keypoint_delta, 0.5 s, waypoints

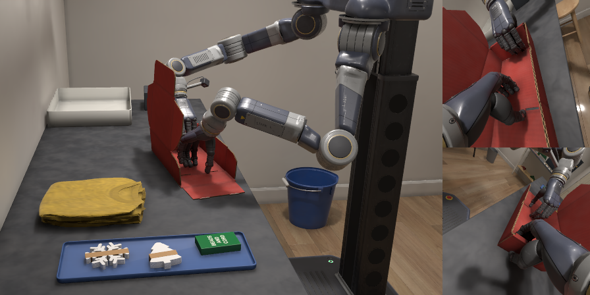R -90 553 1621, 1 100 -3, 36 -3 -93, 23, tips 16 31 123, 21 68 125, 4 69 125, -13 79 122, -28 67 109. L -43 557 1424, -1 100 0, 66 1 -75, 47, tips 15 -16 124, 21 -78 125, 4 -78 125, -13 -78 121, -28 -81 110. Base. Camera 1355, 1 33 94, 100 -3 0

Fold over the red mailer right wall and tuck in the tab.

R496501510515499461501497499t502520493i500486497m500492497r500495499l500499500 L499506500499499504504500497t500500500i500500500m500500500r500500500l500500500 B500500500
